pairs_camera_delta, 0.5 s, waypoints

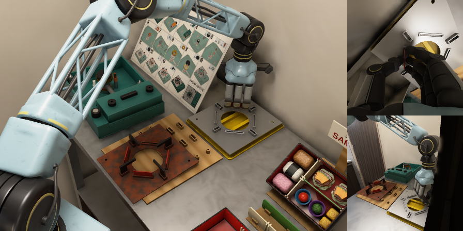R 217 -50 1406, -1 76 64, -13 64 -76, 2, tips 0 -14 176, 30 11 178, 0 11 178, -30 11 178. Camera 969, 1 -74 -68

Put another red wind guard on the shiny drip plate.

position x=+0 y=+0 z=+0 grip=+5 thumb thumb_x=+0 thumb_y=-2 thumb_z=+0 index index_x=+0 index_y=+3 index_z=+0 middle middle_x=+0 middle_y=+3 middle_z=+0 ring ring_x=+0 ring_y=+4 ring_z=+0
